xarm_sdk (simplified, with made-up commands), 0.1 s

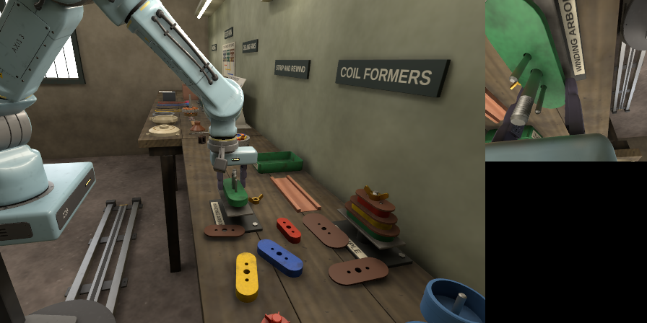R 567 -135 892, 0 0 -100, -100 -1 0, 42. Camera 476 -687 1165, 22 91 -36, 97 -23 3
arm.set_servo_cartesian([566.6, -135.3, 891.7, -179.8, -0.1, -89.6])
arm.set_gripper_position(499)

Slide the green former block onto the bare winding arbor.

arm.set_servo_cartesian([565.6, -135.0, 880.7, -179.8, -0.1, -89.6])
arm.set_gripper_position(392)
